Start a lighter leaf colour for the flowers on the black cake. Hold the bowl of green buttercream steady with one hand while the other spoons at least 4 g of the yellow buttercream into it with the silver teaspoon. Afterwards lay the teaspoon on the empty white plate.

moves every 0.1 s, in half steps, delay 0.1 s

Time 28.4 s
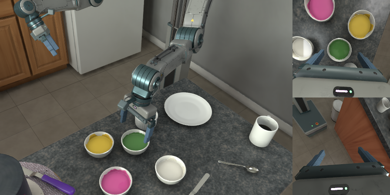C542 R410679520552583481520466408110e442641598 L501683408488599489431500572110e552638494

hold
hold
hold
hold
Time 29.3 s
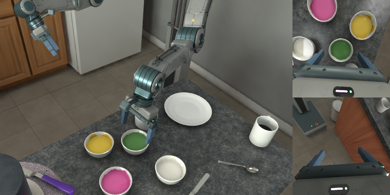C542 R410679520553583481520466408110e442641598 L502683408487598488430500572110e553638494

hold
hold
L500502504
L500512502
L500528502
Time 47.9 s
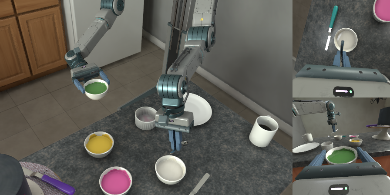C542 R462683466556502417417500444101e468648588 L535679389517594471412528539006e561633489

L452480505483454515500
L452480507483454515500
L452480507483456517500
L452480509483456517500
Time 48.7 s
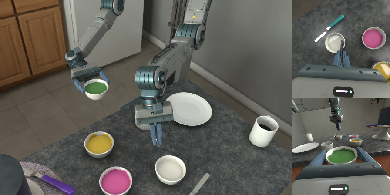C542 R462683466556502417417500444101e468648588 L519674389518591462402513486006e551632491

L453488515483456517500
L451488517483456517500
L451492519483456517500
L451494521485456517500
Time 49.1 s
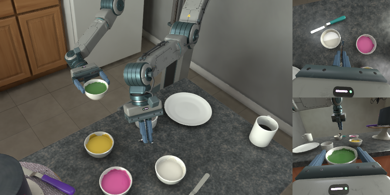C542 R462683466556502417417500444101e468648588 L511673391519589458408502461006e545632493

L449496523485456517500
L447498523483456517500
L443500525483456519500
L445502525483458519500
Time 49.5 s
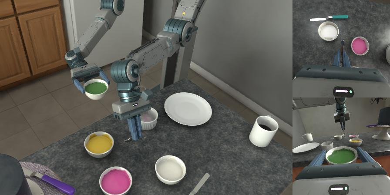C542 R462683466556502417417500444101e468648588 L502673393522587456421489440006e539630495

L449502525485462517500
L457502522487468513500
L469500520491478511500
L483500515494486506500
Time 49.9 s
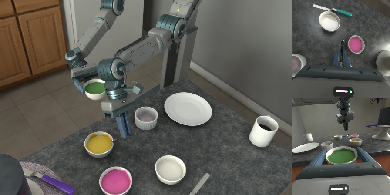C542 R462683466556502417417500444101e468648588 L494675396524585453438477425006e532628498

L493498510
hold
hold
hold
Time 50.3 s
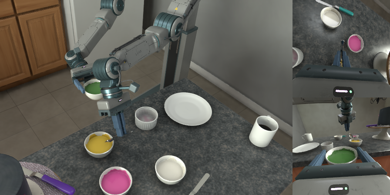C542 R462683466556502417417500444101e468648588 L491675398525585453443473422006e530627499

L500498506
L500504506
L496514508498502500500
L494522508498502502500
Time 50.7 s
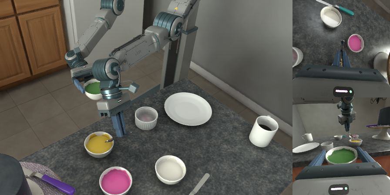C542 R462683466556502417417500444101e468648588 L491676398525585453443473422006e530627498

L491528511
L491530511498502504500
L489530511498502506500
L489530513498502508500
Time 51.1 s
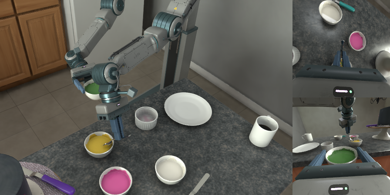C542 R462683466556502417417500444101e468648588 L489681398523584452443472423006e529627499

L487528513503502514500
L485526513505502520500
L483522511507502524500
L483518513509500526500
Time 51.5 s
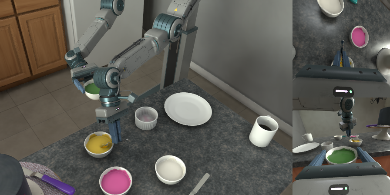C542 R462683466556502417417500444101e468648588 L486687399516587453444468423006e530629500

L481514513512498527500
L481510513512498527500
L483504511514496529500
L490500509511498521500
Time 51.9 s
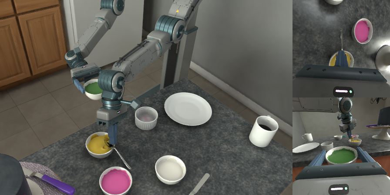C542 R462683466556502417417500444101e468648588 L483690400502591458450465421000e532630499

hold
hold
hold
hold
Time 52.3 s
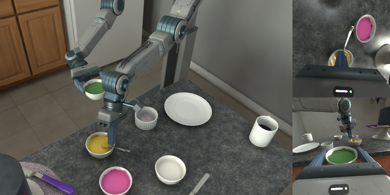C542 R462683466556502417417500444101e468648588 L482690400496592462453465419000e534630498

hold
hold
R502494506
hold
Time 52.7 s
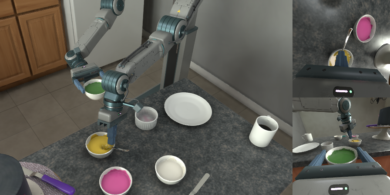C542 R462683466556502417417500444101e468648588 L482690400496592462453465419000e534630498

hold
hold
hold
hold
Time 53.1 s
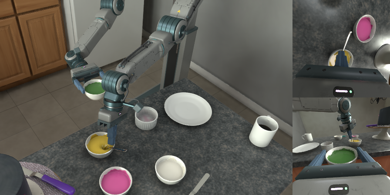C542 R462683466556502417417500444101e468647588 L482690400496592462453465419000e534630498

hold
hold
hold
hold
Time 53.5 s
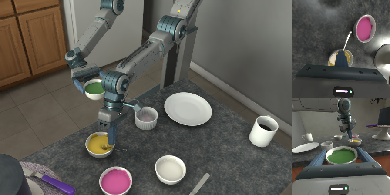C542 R462683466556502417417500444101e468647588 L482690400496592462453465419000e534630498

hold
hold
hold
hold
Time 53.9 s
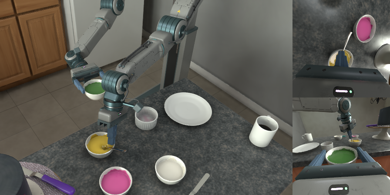C542 R462683466556502417417500444101e468647588 L482690400496592462453465419000e534630498

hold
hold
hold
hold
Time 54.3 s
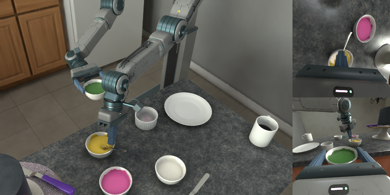C542 R462683466556502417417500444101e468647588 L482690400496592462453465419000e534630498

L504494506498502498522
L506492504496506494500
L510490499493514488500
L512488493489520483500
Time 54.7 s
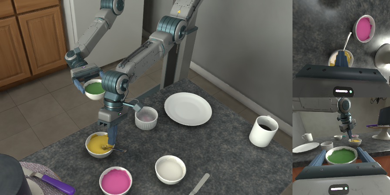C542 R462683466556502417417500444101e468647588 L482690400497592461451465420000e534630498

L516486491487526477500
L517484489485528475500
L516484491487526477500
L514486495489520483500
